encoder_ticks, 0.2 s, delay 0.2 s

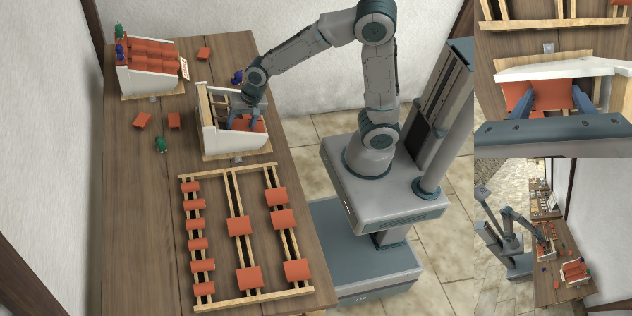R joints 15 10 -11 126 14 33 56, 451 -161 90, 25 -1 -97, 97 -5 25, 65. Torso joints 410. Base. Camera 690 795 1169, -14 -60 -79, -97 23 1
2224,2157,1925,3481,2211,2418,2681,65,410,0,0,2048

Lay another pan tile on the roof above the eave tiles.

2224,2158,1925,3481,2212,2416,2680,80,410,0,0,2048
